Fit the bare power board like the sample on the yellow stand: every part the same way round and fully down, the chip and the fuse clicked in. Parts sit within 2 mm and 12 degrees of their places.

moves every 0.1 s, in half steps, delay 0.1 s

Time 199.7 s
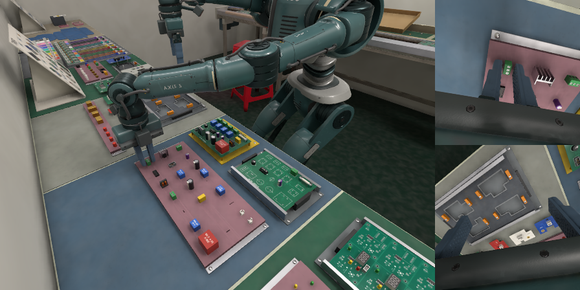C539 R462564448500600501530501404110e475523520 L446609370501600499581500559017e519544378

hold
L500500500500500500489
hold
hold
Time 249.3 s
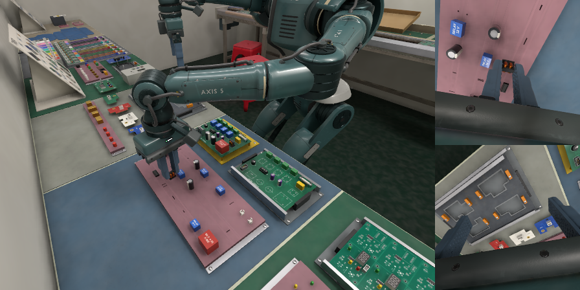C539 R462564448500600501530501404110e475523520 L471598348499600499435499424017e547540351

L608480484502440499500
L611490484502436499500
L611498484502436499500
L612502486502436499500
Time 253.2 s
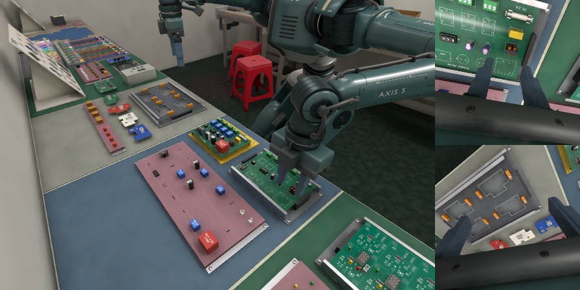C539 R462564448500600501530501404110e475523520 L532599335499600499559500419039e604534344

L403488445e398512481
L401494442499500498500e392506489
L401500442
L402506443
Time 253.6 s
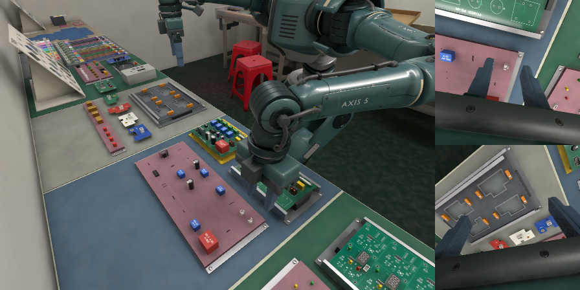C539 R462564448500600501530501404110e475523520 L512597323500600499559500419039e582537342

L407514447
L417520450
L440524463
L463522478
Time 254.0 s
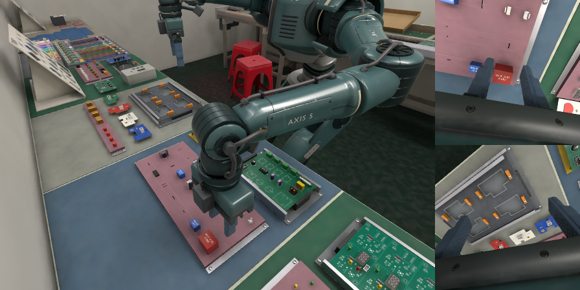C539 R462564448500600501530501404110e475523520 L493600312500600500559499419039e559539346

L483514488
L495506494500500500500
hold
L500500500
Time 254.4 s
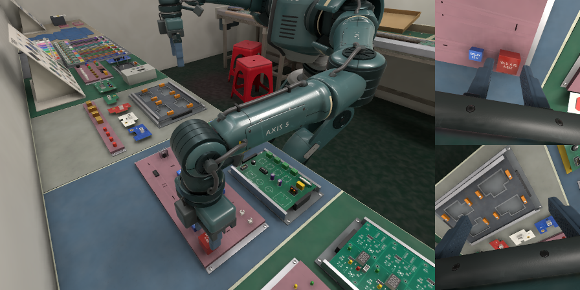C539 R462564448500600501530501404110e475523520 L490603310500600499559499420039e555540348

L500502500
L499510498
L499520498
L499520498
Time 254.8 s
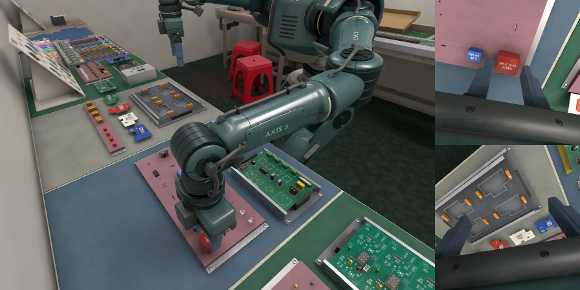C539 R462564448500600501530501404110e475523520 L490605310500600499559499419039e554541348

L502516499
L500510500
L500508500
hold
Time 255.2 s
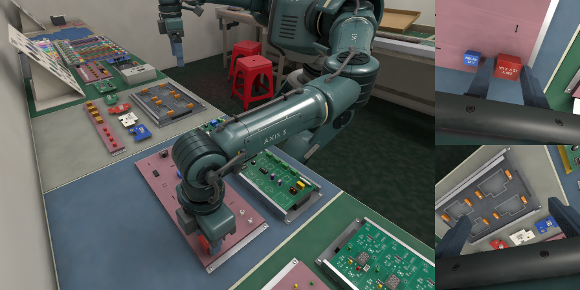C539 R462564448500600501530501404110e475523520 L490607309500600499559499419039e554542348

hold
hold
L500500500500500500486
hold
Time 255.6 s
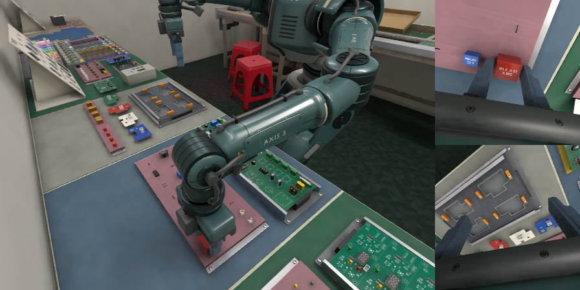C539 R462564448500600501530501404110e475523520 L490607309500600499559499419033e554543348

hold
hold
L500492500
L500482500
L505472504500500500490
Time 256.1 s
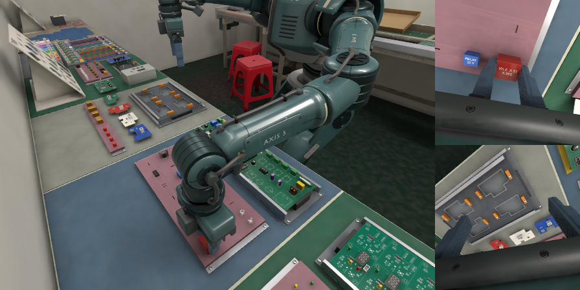C539 R462564448500600501530501404110e475523520 L490606309500600499559499419031e554542348

L516466508
L533468518e556478478
L553472530
L569478541
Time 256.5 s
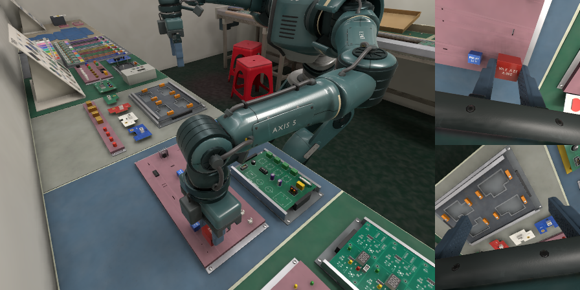C539 R462564448500600501530501404110e475523520 L495600312500600499559499419031e565538344

L579486545
L583494547
L585498549
L583500550
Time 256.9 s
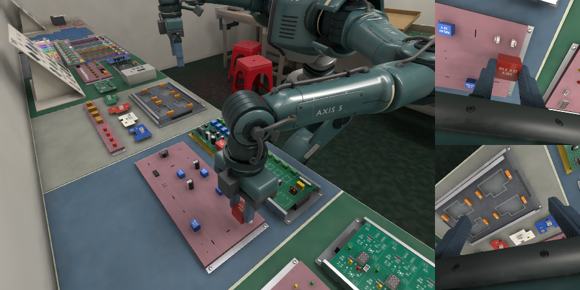C539 R462564448500600501530501404110e475523520 L511597322500600499559499419031e587537342

L582500549500500500500
L575500543
L562504536
L542510526
